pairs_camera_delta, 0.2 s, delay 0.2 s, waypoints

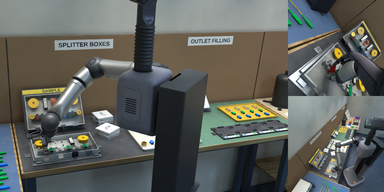R -424 229 1638, -4 92 38, -40 -36 84, 17, tips 13 19 105, 13 59 105, 6 37 52, -8 36 47. Base. Camera 857, 6 -93 -36

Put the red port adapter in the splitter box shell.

position x=+0 y=+2 z=+1 rotation rx=-0.3 ry=+0.3 rz=+0.6 grip=+6 thumb thumb_x=+0 thumb_y=-5 thumb_z=+0 index index_x=-1 index_y=+5 index_z=+0 middle middle_x=+0 middle_y=+0 middle_z=+0 ring ring_x=+0 ring_y=+0 ring_z=+0 | base forward=+0 left=+0 turn_left=+0.0
